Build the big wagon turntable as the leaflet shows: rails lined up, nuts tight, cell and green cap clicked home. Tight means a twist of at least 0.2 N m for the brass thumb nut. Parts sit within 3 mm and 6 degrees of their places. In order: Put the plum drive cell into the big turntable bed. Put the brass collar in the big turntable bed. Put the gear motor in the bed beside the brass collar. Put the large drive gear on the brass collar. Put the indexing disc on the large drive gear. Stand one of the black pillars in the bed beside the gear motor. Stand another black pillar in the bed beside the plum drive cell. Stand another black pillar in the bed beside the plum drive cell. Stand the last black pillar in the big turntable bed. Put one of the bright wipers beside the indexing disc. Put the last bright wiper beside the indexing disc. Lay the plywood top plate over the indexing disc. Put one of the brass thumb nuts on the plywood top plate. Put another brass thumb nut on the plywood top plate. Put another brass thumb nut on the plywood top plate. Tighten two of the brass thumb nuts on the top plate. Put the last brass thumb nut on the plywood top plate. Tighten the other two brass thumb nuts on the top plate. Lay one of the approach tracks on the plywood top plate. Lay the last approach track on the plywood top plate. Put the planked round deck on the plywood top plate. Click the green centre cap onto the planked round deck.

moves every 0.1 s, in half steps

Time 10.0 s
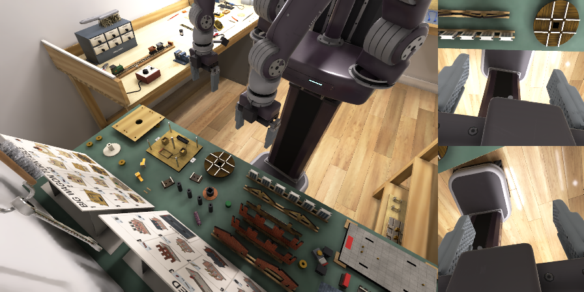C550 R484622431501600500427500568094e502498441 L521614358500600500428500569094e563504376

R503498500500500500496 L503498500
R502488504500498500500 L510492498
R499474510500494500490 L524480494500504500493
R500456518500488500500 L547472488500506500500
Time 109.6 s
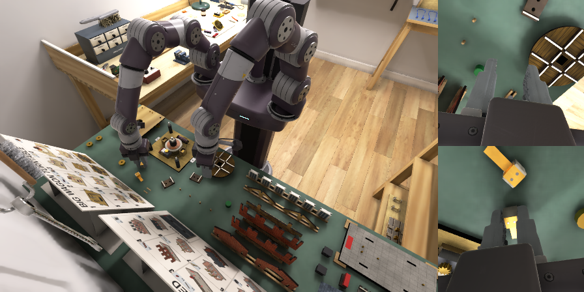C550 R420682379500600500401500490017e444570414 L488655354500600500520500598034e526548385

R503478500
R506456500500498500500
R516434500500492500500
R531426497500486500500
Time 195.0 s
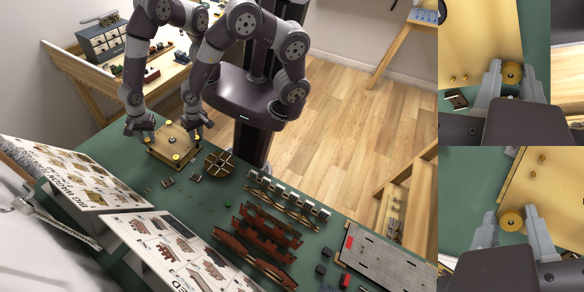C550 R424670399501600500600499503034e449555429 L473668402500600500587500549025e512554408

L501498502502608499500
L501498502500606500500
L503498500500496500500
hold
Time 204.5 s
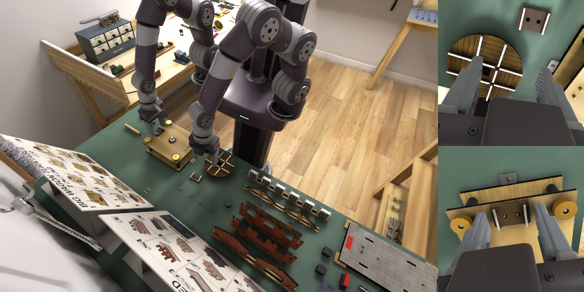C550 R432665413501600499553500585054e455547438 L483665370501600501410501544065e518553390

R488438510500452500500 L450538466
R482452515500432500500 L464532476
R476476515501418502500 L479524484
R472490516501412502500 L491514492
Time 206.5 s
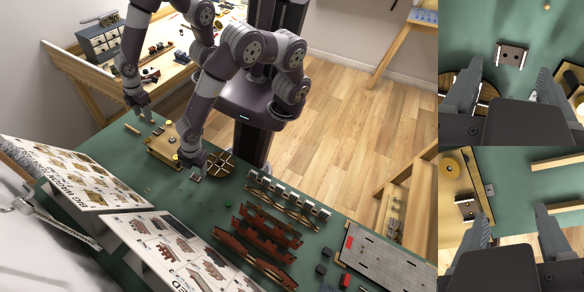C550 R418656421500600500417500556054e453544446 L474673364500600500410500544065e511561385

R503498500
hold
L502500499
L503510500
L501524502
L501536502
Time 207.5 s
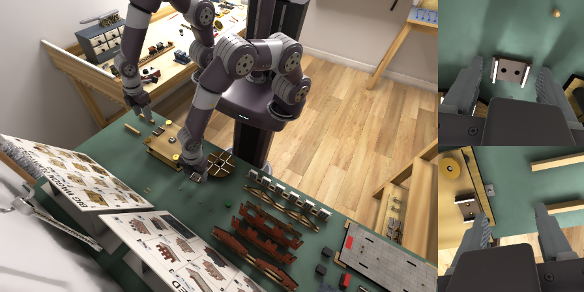C550 R418656421500600500417500556054e453544446 L474684364500600500410500544065e507568383

hold
L500498500
L500498500500502500470
hold
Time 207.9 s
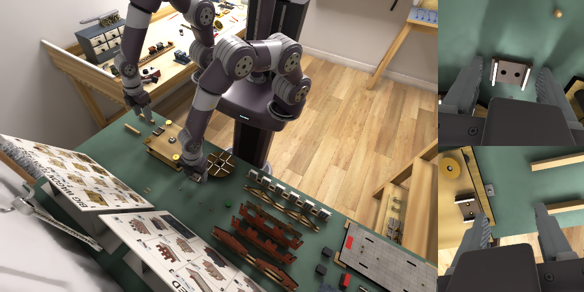C550 R418656421500600500417500556054e453544446 L474684364500600500410500544062e506569383

hold
hold
hold
hold
L503476500
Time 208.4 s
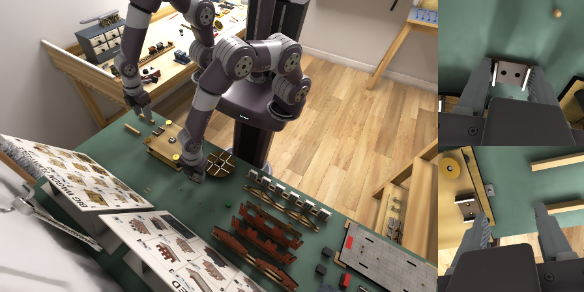C550 R418656421500600500417500556054e453544446 L474684364501600500410500544046e506569383

L501454502498498501500
L501430504500492500500
L499416511500484500500
L492418528502458499500
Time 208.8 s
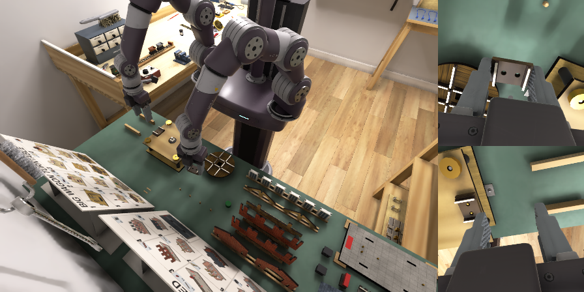C550 R418656421500600500417500556054e453544446 L474669366499600499406499535046e512559387

L485430544502430499500
L481458552502414499500
L479482556500408500500
L479496559500408500500
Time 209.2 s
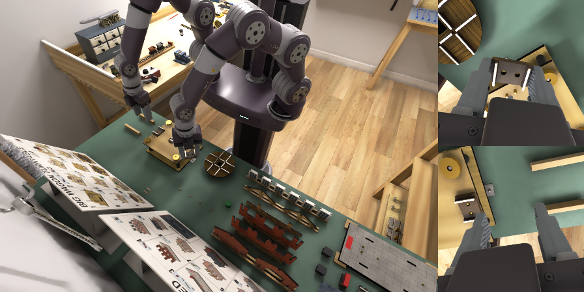C550 R418656421500600500417500556054e453544446 L469661377500600499404500473046e513554394

L479500556500410500500
L483502551500416500500
L486506543501428502500
L491512533501448502500
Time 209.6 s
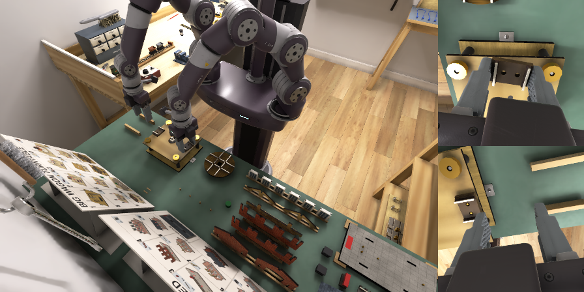C550 R418656421500600500417500556054e453544446 L465662387500600500435500424046e511554400

L495516522500464500500
L499510511500482500500
hold
hold
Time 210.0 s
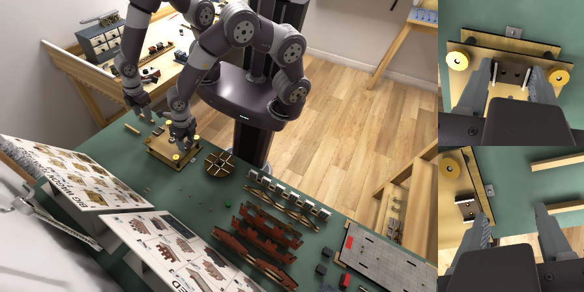C550 R418656421500600500417500556054e453544446 L464664389500600500444500417046e509556401

L503498500
L501500502501500502500
L498506501503500503500
L498512501501500504500
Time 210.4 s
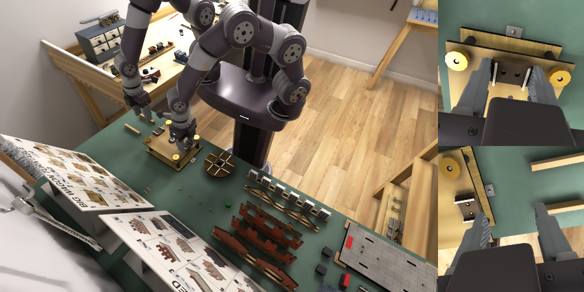C550 R418656421500600500417500556054e453544446 L464666389499600501444500417046e509556401

L501512502501500504500
L503510503
L503508500
L503508500
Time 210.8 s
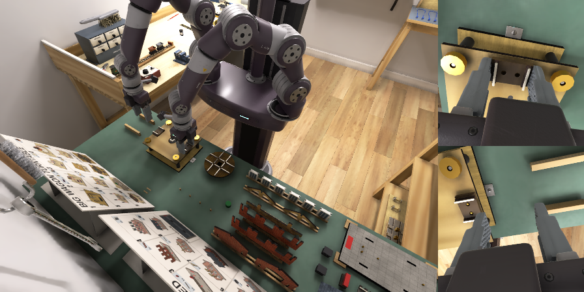C550 R418656421500600500417500556054e453544446 L464668389498600501444500417046e508557400

L503508500
L501506502
hold
hold
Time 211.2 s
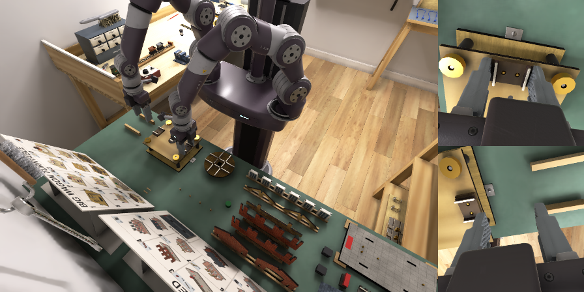C550 R418656421500600500417500556054e453544446 L464669389498600501444500417046e507558400

L503500500500500500510
L503498500500500500509
hold
R503498500 L503494500
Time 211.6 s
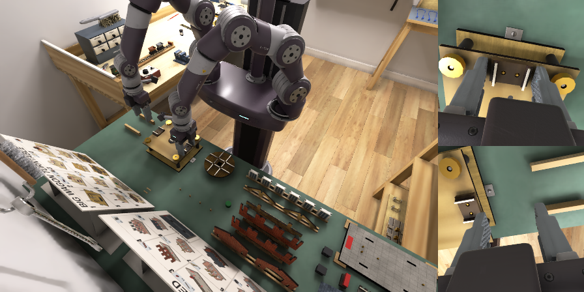C550 R418656421500600500417500556054e453544446 L464669389498600501444500417055e507558400

L504478499501502502500
L506458495500508500500
L517444480500526500500
R506498498 L532438463498548501497
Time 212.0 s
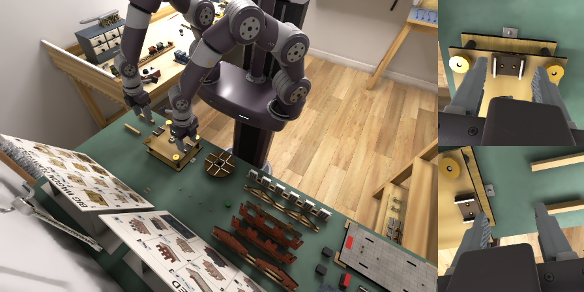C550 R418656421500600500417500556054e453544446 L466660386498600501433499426053e512553400

R521500488 L547454447498568501500
R539502475 L557474434499582498500
R559504461 L563490429499590498500
R575506450 L563498429499592498496
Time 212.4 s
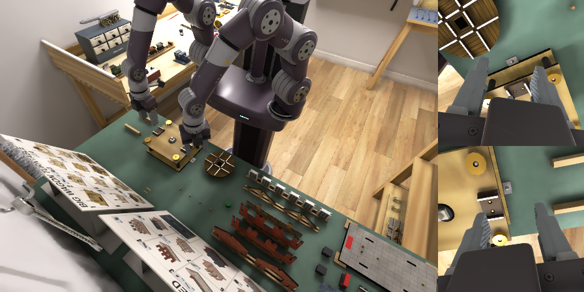C550 R427657415500600501417499556054e456544444 L478655373498600502403498478047e521548395

R590508443 L563500429497592500500
R596508437 L562498427497590500500
R599508438 L562498427497590500500
R601510436 L561500430497592500496
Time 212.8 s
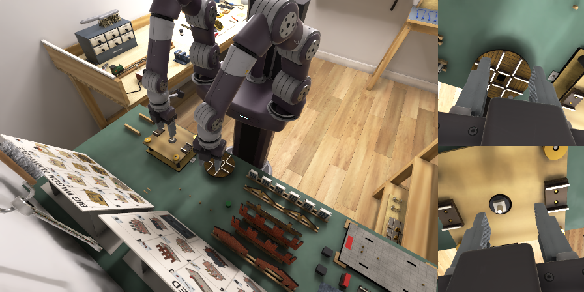C550 R447659402499600501417498556054e465544437 L491655357498600501410498544043e527547388

R598510436497500497500 L561500430497590500500
R598510436 L561500430499590498500
R598510436 L561500430499590498500
R598510436 L559500430497588500496
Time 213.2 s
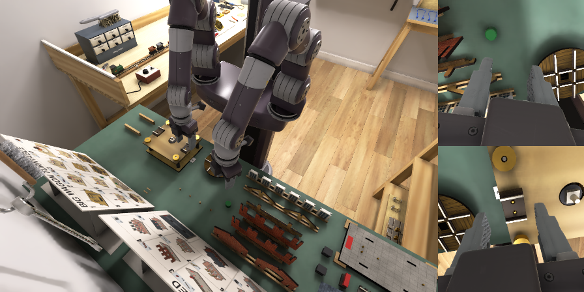C550 R468662388499600501417498556054e474547428 L504655342499600502457498590039e533548381

R599510438 L554498437497582500500
R596508437 L546498446496570498500
R587510442 L536500459496554498500
R577512451 L525500471499538498500
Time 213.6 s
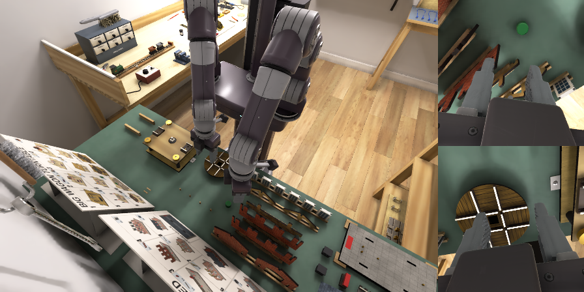C550 R487664375499600501417498556054e484552419 L513655332500600501502499600040e537549375

R557514465 L514498486499520498500
R538516476
R518510490
hold
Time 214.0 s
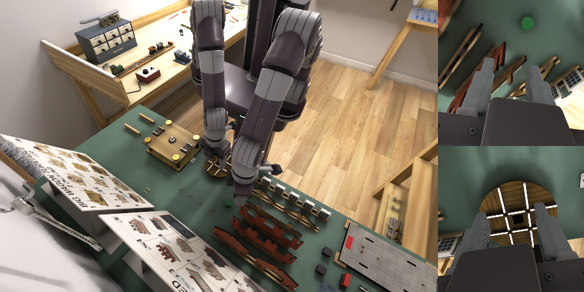C550 R494667371499600501417499556054e488556415 L514655330500600500508500600040e537550374

hold
hold
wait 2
R498500501
R497500503 L498498504
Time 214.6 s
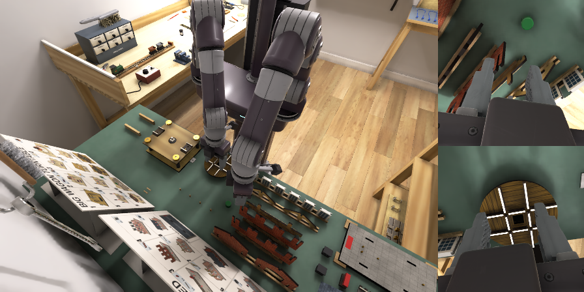C550 R494667371500600500417500556054e488556415 L514655330500600500507500600040e537550374

R497498503
hold
hold
hold
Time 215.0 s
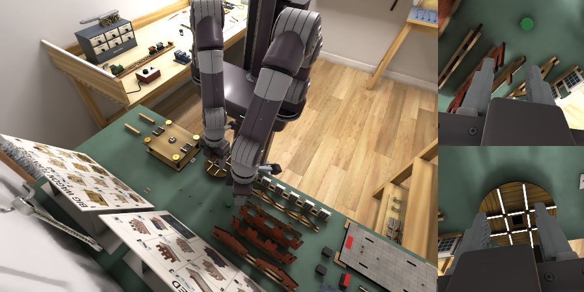C550 R493667371500600500417500556054e488556415 L514655330500600500507500600040e537550374

R497512503
R494526502
R494536502499498498500
R496540501
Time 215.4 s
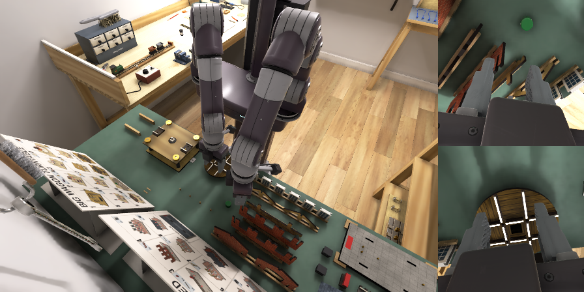C550 R492673371500600500417500555054e487559412 L514655330500600500507500600040e537550374

R497536503
R498528504
R500514503
hold
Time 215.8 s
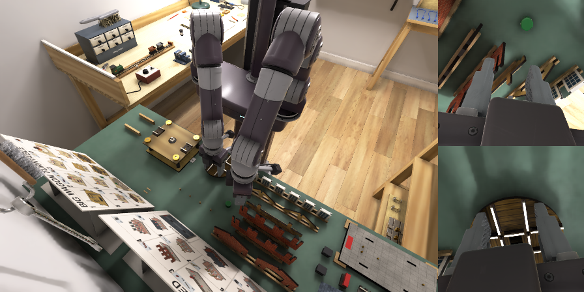C550 R492678371500600500417500555054e487563410 L514655330500600500507500600040e537550374

hold
R500498503500500500471
hold
hold
hold
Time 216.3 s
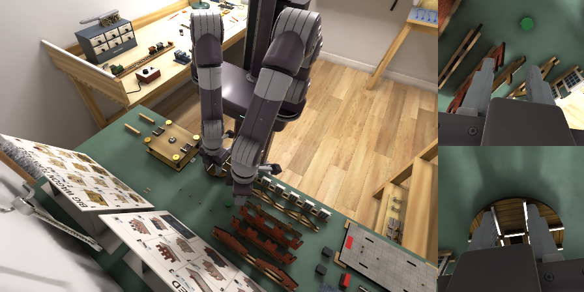C550 R492678371500600500416500555037e488563409 L514655330500600500507500600040e537550374

hold
hold
R498478501
R498458501
R492438506
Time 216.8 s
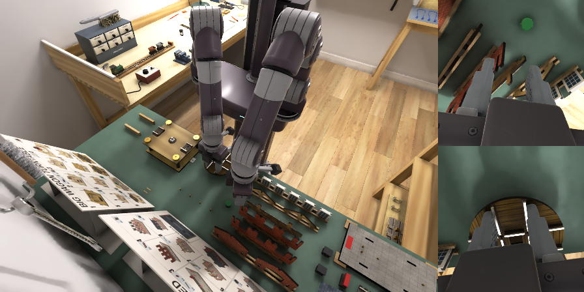C550 R492673371500600500416500555037e487560412 L514655330500600500507500600040e537550374

R482428513
R458428522
R436436530
R418460540
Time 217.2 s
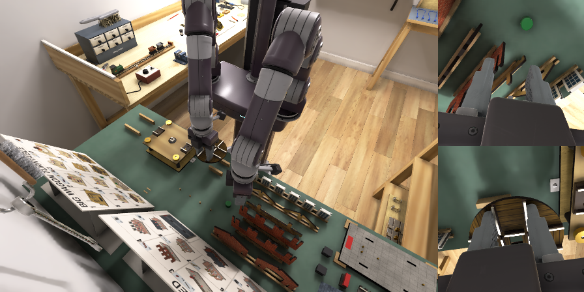C550 R482659375501600499416501555037e482550421 L514655330500600500507500600040e537550374

R408482546
R403494550
R403498550
R406500547
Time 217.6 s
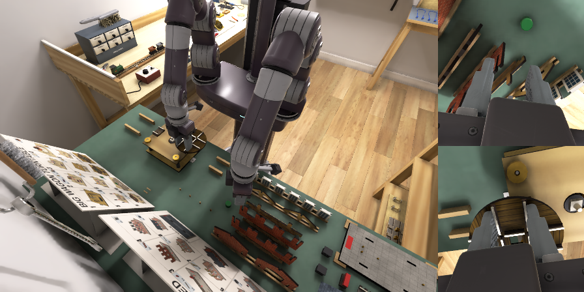C550 R462658385502600499416502555037e473547428 L514655331500600500507500600040e537550374

R406504547
R417512541
R433520535501500504500
R457524523
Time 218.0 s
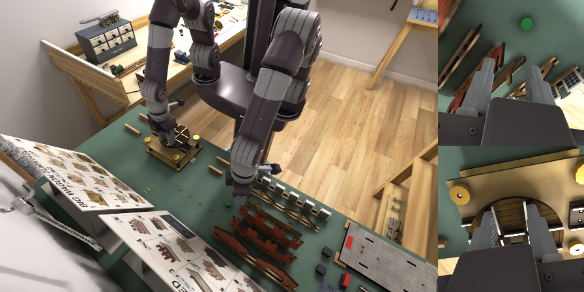C550 R446661393501600499416501555037e464547430 L514655331500600500507500600040e537550374

R476526515
R490518506
hold
hold
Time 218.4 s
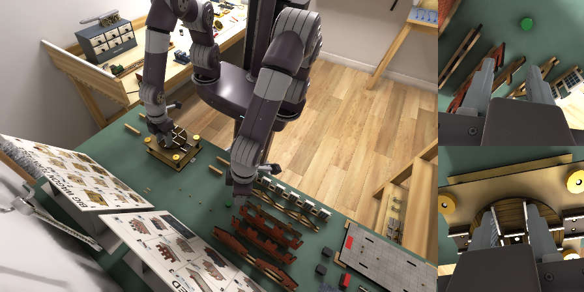C550 R444664394500600500416500555037e462549429 L514655331500600500507500600040e537550374

hold
hold
R500506503502500499500
R498512501
R498512501502500499500
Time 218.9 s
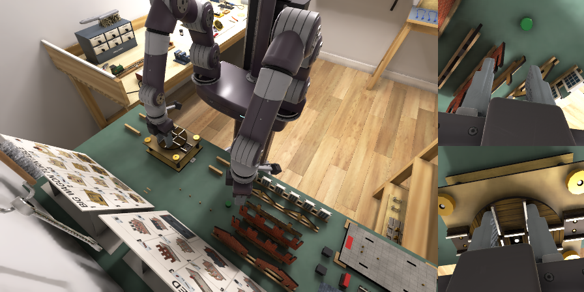C550 R443665394500600501416500555037e461550428 L514655331500600500507500600040e537550374

R500508503
R500506503
R501504502
R501506502
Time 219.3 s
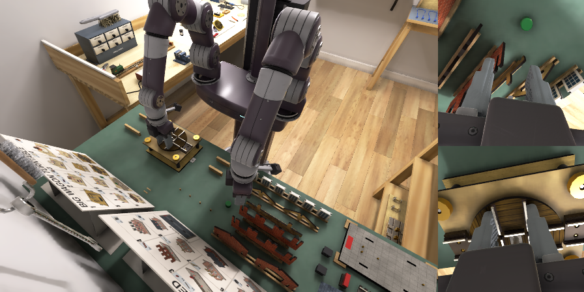C550 R443667394501600501416500555037e460552427 L514655331500600500507500600040e537550374

R501506502
hold
hold
R501500502500500500510 L489508509
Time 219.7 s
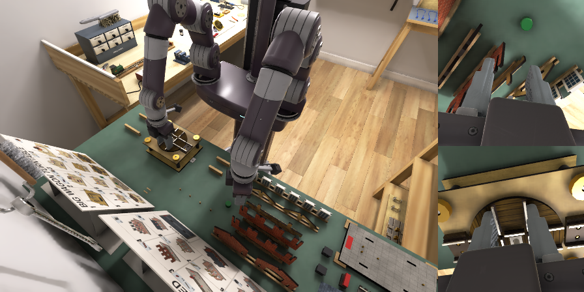C550 R443668394501600501416500555037e460552426 L514655331500600500507500600040e537550374

R501498502500500500509 L479518515
L471530522
R500496503 L468540524
R498482504 L474548522
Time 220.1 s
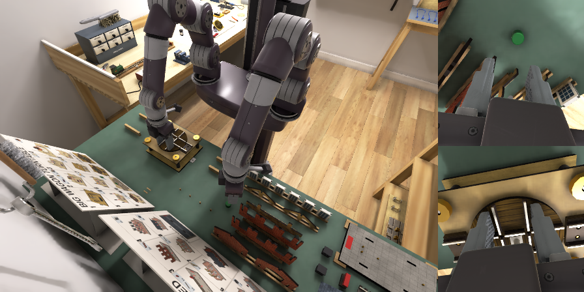C550 R443668394501600501416500555046e460552426 L508662334501600500507500600040e533553373

R492464506 L483548514
R479450515 L492540509
R462448529500500500496 L498530504
R441460542 L500516503
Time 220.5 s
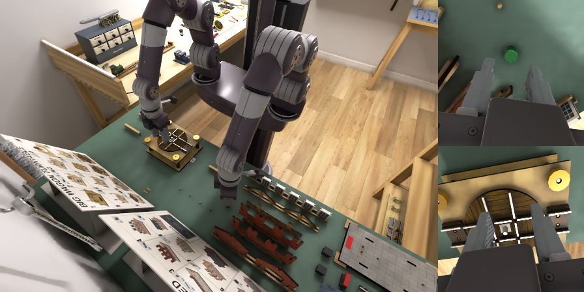C550 R439659397501600501416500555042e460547433 L505671336501600500507500600040e529558370

R426476552
R415488558
R415496561500502503496
R415500561
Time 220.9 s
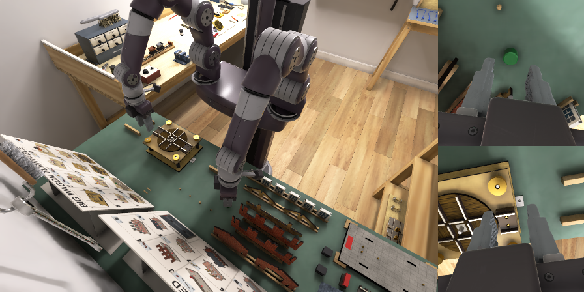C550 R422656408501600500417501555038e453546440 L505671336500600500507500600040e529558370

R418500558
R426498552
R438498544501500502497
R453500534
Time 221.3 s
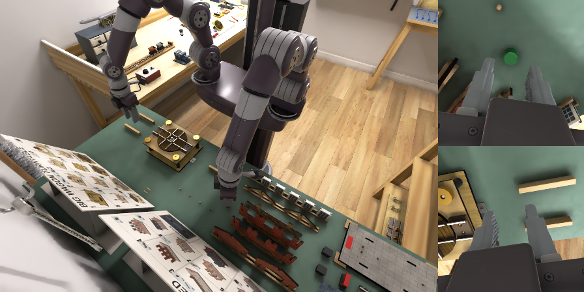C550 R406656418501600499417501555035e445548444 L505671336500600500507500600040e529558370

R468500524
R482498513
hold
hold
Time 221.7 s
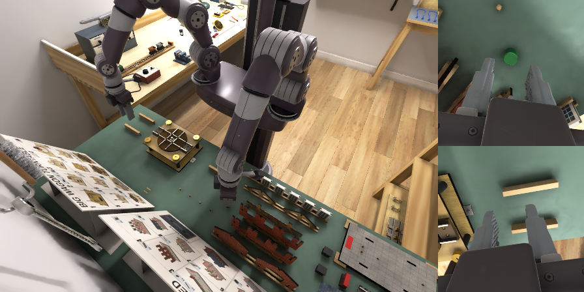C550 R401656421501600500417501555035e443549445 L505671336500600500507500600040e529558370

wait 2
L503498500
R503498500
L503500500
R504498502 L503500500
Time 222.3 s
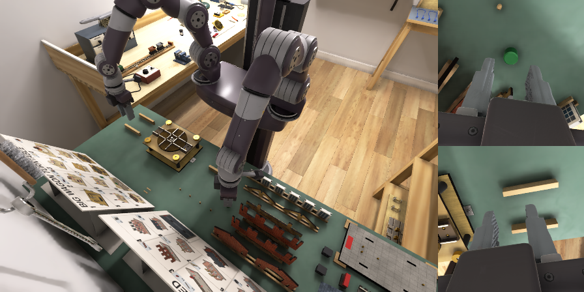C550 R402656421501600500417501555035e443548445 L505671336500600500507500600040e529558370

hold
hold
L504510502
L506524500
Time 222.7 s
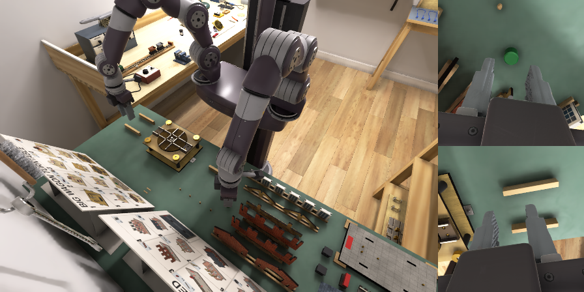C550 R402656421501600500417501555035e443548445 L506672336500600500507500600040e529559370

L506536500
L504542502
L503538503
L501526502
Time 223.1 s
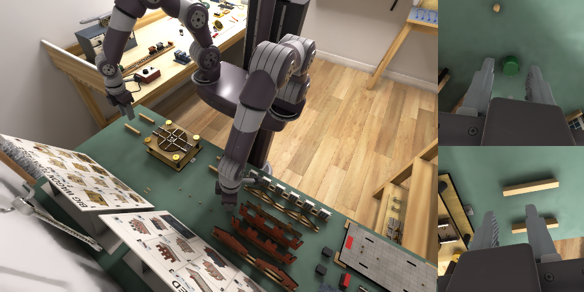C550 R402656421501600500417501555035e443548445 L506681336501600500507500600040e526564366

L501512502
hold
hold
L503498500500500500470
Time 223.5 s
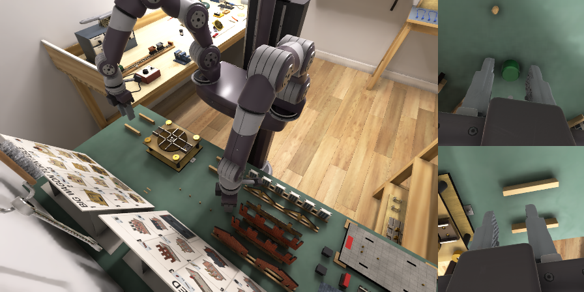C550 R402656421501600500417501555035e443548445 L506683336500600500507500600040e526566366

hold
hold
hold
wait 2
L500478500
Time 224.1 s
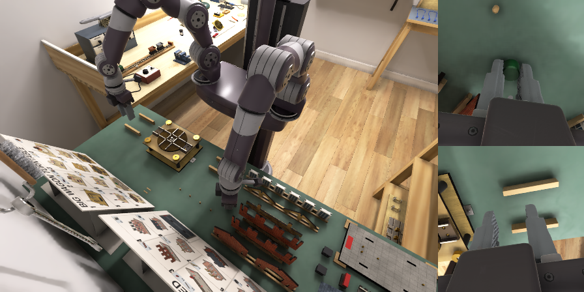C550 R402656421501600500417501555035e443548445 L506683336501600500507500600020e526566366

L498454501
L495430507500498500500
L489416517500496500500
L471418537500488500500
